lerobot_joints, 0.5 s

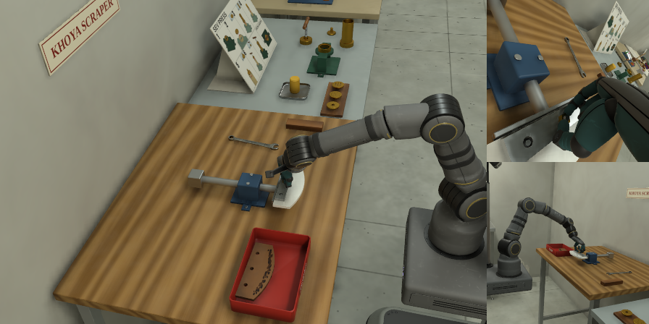R joints -30 18 -21 99 -35 58 91, 513 -6 71, 0 -1 -100, 45 -89 1, 3, tips 14 27 90, 15 48 92, 6 37 53. Torso joints 462. Base. Camera 272 1031 1023, 25 -73 -63, -96 -28 -6
{"j1.pos": -29.7, "j2.pos": 17.8, "j3.pos": -20.9, "j4.pos": 99.1, "j5.pos": -35.4, "j6.pos": 57.8, "j7.pos": 91.1, "grip.pos": 4, "thumb_x.pos": 13.9, "thumb_y.pos": 27.3, "thumb_z.pos": 90.5, "index_x.pos": 15.5, "index_y.pos": 48.3, "index_z.pos": 92.2, "middle_x.pos": 5.7, "middle_y.pos": 37.4, "middle_z.pos": 53.5, "t1.pos": 461.6, "forward.pos": 0.0, "left.pos": 0.0, "turn_left.pos": 0.0}

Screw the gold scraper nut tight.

{"j1.pos": -30.1, "j2.pos": 22.8, "j3.pos": -21.7, "j4.pos": 92.5, "j5.pos": -31.5, "j6.pos": 67.0, "j7.pos": 99.2, "grip.pos": 0, "thumb_x.pos": 16.7, "thumb_y.pos": 46.0, "thumb_z.pos": 79.4, "index_x.pos": 19.3, "index_y.pos": 30.9, "index_z.pos": 79.3, "middle_x.pos": 5.7, "middle_y.pos": 37.5, "middle_z.pos": 53.4, "t1.pos": 461.5, "forward.pos": 0.0, "left.pos": -0.1, "turn_left.pos": 0.0}
